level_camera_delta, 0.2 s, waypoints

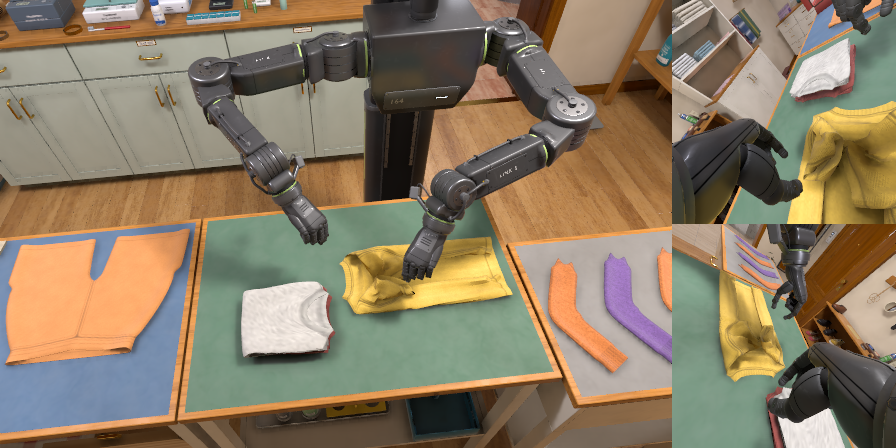R -77 768 606, 0 100 0, 77 0 -64, 10, tips 12 24 105, 13 55 105, 6 36 63, -8 34 56, -18 33 50. L 136 798 530, 0 100 -1, 60 0 80, 19, tips 12 -17 104, 13 -61 105, 6 -36 62, -8 -34 55, -18 -33 50. Base. Camera 1695, -3 77 64, 100 4 0

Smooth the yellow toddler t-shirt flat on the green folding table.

R500500500t500500500i500500500m500500499r500500500l500500500 L497516495499502501494t501494500i501505499m500499499r500500500l500500500 B500500500
